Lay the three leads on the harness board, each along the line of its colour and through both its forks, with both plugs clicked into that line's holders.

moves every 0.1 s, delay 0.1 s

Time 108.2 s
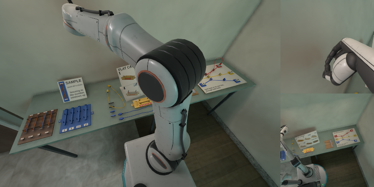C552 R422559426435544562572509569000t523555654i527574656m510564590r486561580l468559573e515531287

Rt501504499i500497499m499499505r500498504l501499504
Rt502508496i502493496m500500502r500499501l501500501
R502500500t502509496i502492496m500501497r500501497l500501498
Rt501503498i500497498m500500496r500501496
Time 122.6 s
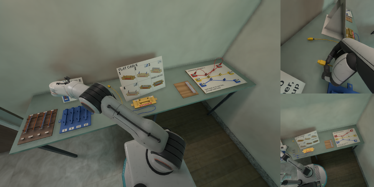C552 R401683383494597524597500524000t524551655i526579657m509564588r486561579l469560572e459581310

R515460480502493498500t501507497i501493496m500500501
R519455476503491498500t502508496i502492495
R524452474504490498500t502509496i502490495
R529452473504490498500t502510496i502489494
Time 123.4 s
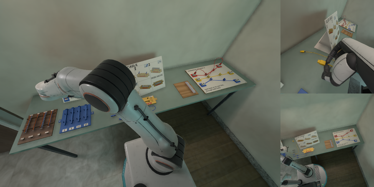C552 R419646364488594531588495548000t524551655i526579657m509564589r486561579l469560572e487542289

R541455490506494504500
R540457493507495505500
R531467495505497504500
R515485498502499501500
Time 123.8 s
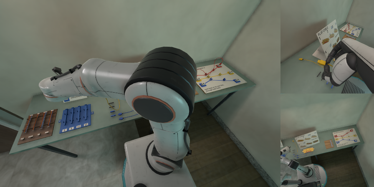C552 R435626359478590538582496557000t524551655i526579657m509564589r486561579l469560572e514530278

hold
hold
Rt502508496i502492495m500500499
Rt501505498i501494497
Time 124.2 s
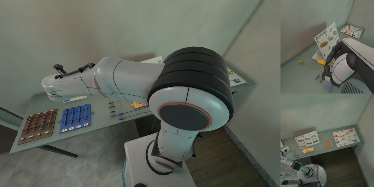C552 R438622359477589539582496557000t524551655i526579657m509564589r486561579l469560572e519529276

hold
R501500502
hold
hold
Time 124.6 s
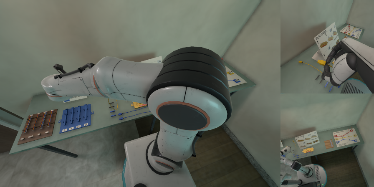C552 R438622359477589539582496557000t524551655i526579657m509564588r486561579l469560572e519529276

hold
hold
hold
hold
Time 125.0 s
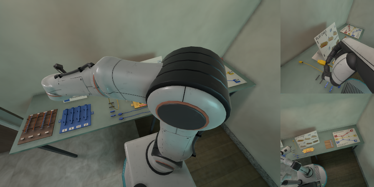C552 R438622359477589539582496557000t524551655i526579657m509564588r486561579l469560572e519529276

hold
hold
hold
hold
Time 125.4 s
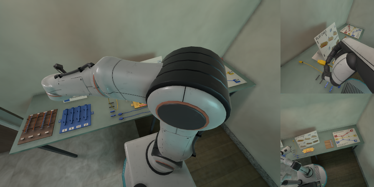C552 R438622359477589539582496557000t524551655i526579657m509564588r486561579l469560572e519529276

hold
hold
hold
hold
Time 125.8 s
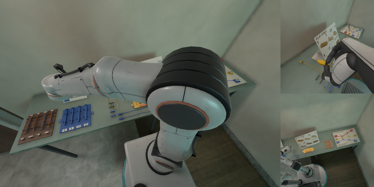C552 R438622359477589539582496557000t524551655i526579657m509564588r486561579l469560572e519529276

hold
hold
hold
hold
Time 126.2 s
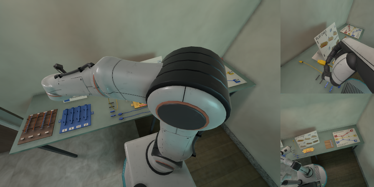C552 R438622359477589539582496557000t524551655i526579657m509564588r486561579l469560572e519529276

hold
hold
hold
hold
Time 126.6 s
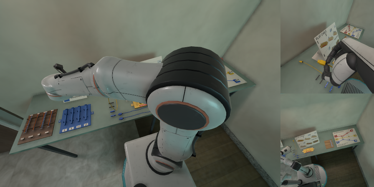C552 R438622359477589539582496557000t524551655i526579657m509564588r486561579l469560572e519529276

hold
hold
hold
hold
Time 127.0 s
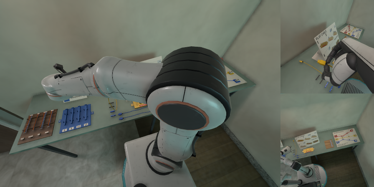C552 R438622359477589539582496557000t524551655i526579657m509564588r486561579l469560572e519529276

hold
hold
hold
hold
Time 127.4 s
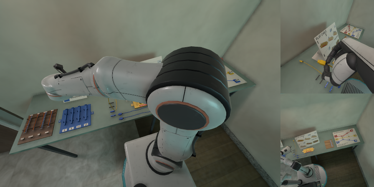C552 R438622359477589539582496557000t524551655i526579657m509564588r486561579l469560572e519529276

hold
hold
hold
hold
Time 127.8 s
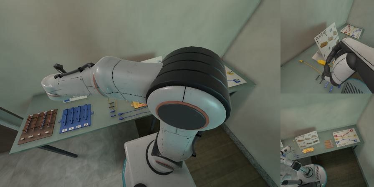C552 R438622359477589539582496557000t524551655i526579657m509564588r486561579l469560572e519529276

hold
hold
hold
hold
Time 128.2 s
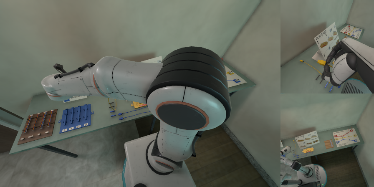C552 R438622359477589539582496557000t524551655i526579657m509564588r486561579l469560572e519529276

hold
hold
R509492500502499502500
R517481500504498504500
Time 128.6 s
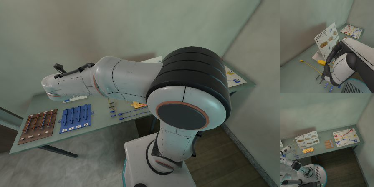C552 R438622359477589539582496557000t524551655i526579657m509564588r486561579l469560572e519529276

R524470501505498507500
R528463503506498508500i501494496m500500501
R531456505509499510500t501506498i501493496
R531451506510499511500t501505498i501494496
